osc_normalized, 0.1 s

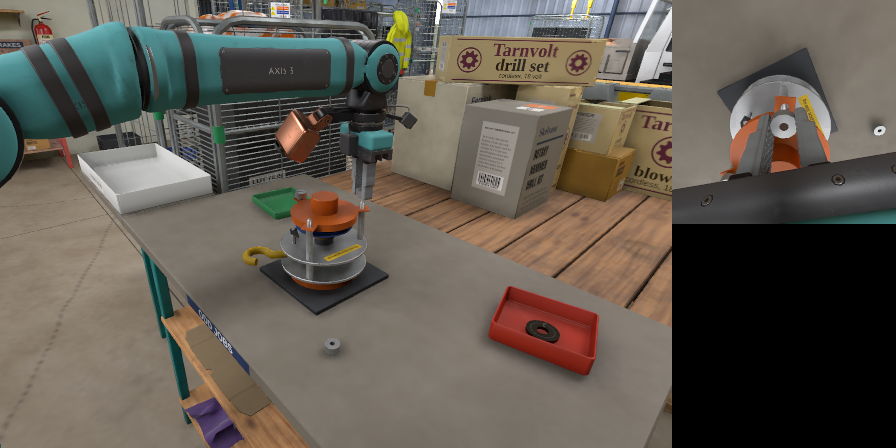R 777 -33 186, 0 0 -100, -22 -97 0, 22. Base. Camera 260 -521 454, 61 66 -43, 74 -67 2

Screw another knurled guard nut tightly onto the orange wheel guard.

[0.000, 0.000, 0.000, 0.000, 0.000, 0.000, 1.00, 0.000, 0.000, 0.000]
